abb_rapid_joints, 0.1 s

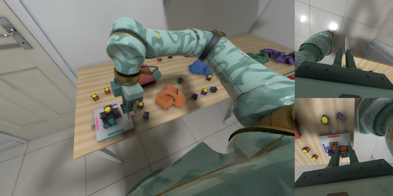R joints 103 34 -76 126 -123 112 146, 412 -73 150, 2 17 -99, -100 0 -1, 26. L joints 90 75 -52 136 158 -140 21, 373 312 182, -1 0 -100, 100 -8 -1, 12. Torso joints 187. Base. Head -30 52. Camera 203 -36 451, 53 -31 -79, -50 -87 0
T_ROB_R: MoveAbsJ [102.7,33.9,-75.8,126.5,-122.7,112.1,146.2], vmax, fine, tool0;
T_ROB_R: g_MoveTo 25.9;
T_ROB_L: MoveAbsJ [90.2,74.8,-52.2,135.9,158.2,-140.0,21.5], vmax, fine, tool0;
T_ROB_L: g_MoveTo 12.0;
Set_torso [186.8];
Set_base [0.0,0.0,0.0];
Set_head [-29.9,52.1];

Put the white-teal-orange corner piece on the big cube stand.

T_ROB_R: g_MoveTo 0.0;
T_ROB_L: MoveAbsJ [90.3,74.8,-52.2,136.0,158.3,-140.0,21.6], vmax, fine, tool0;
Set_base [14.3,29.3,-4.3];
